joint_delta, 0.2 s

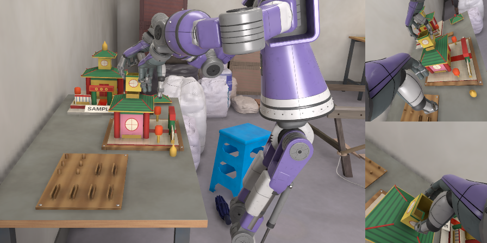R joints 48 13 -30 108 15 -97 26, 507 -65 1016, 0 -1 -100, 99 16 0, 54, tips 15 9 124, 24 78 125, 6 78 125, -10 43 56. L joints 91 71 -90 126 76 -46 7, 392 169 1027, 0 0 -100, -64 77 0, 64, tips 15 -7 124, 24 -86 126, 7 -86 125, -10 -40 66. Torso joints 515. Base. Camera 205 1343 1346, 7 -94 -33, -99 -9 5

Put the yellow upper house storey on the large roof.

R497501500500500506500485t501508500i499496499m500497499r500500500 L500501500500501500499499i500501500m500500500r500500499 B500500500
